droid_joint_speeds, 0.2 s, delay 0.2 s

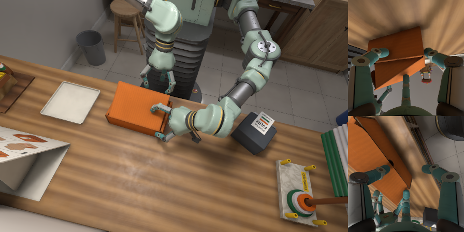R joints 117 11 -113 111 -108 79 137, 465 -2 101, 26 -2 -97, -44 89 -13, 78, tips 0 -47 146, 41 23 146, -40 24 147. L joints 90 20 -98 50 -69 92 2, 602 45 75, -21 -65 -72, 96 1 -30, 84, tips 0 51 147, 43 -25 147, -43 -25 147. Torso joints 255. Base. Camera 889 95 633, -50 -1 -87, -21 97 11

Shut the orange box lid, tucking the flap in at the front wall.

[-0.05, -0.01, -0.03, -0.11, -0.01, -0.02, -0.08, 0.44, 0.000, 0.000, 0.000, 0.000, 0.000, 0.000, 0.000, 0.000, 0.000, 0.01, 0.03, 0.00, 0.07, -0.01, -0.05, 0.05, 0.41, 0.000, -0.005, 0.000, 0.000, 0.000, 0.000, 0.000, 0.000, 0.000, 0.000, 0.000, 0.000, 0.00]
